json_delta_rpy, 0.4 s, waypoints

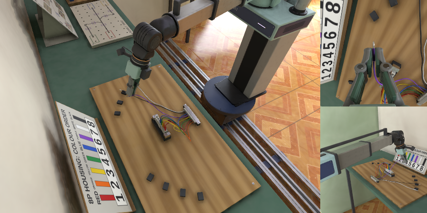R 930 236 149, 34 0 -94, -87 -39 -32, 5. Camera 1098 769 747, -30 -54 -78, -88 47 1

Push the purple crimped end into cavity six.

{"arm": {"position": {"x": -40.8, "y": 67.1, "z": 0.1}, "rotation": {"roll": 34.2, "pitch": 22.3, "yaw": -6.0}, "grip": 0.00}}
